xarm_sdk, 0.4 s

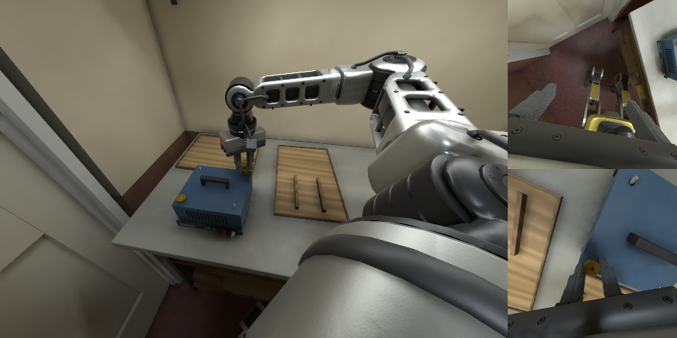R 402 -293 116, 0 0 -100, 25 97 0, 24. L 282 192 366, 0 0 -100, 0 -100 0, 110. Base. Head -42 42. Camera 102 -57 451, 55 -50 -67, -67 -74 0
right.set_servo_cartesian([402.5, -293.1, 115.9, 179.9, 0.2, 165.4])
right.set_gripper_position(187)
left.set_servo_cartesian([282.5, 192.1, 366.4, -180.0, 0.0, 0.0])
left.set_gripper_position(850)
base.move(0.0, 0.0, 0.0)
head.move(-42.4, 41.8)

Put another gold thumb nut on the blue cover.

right.set_servo_cartesian([402.7, -292.9, 105.1, 179.9, 0.2, 165.4])
right.set_gripper_position(2)
left.set_servo_cartesian([282.4, 192.2, 366.4, -180.0, 0.0, 0.0])
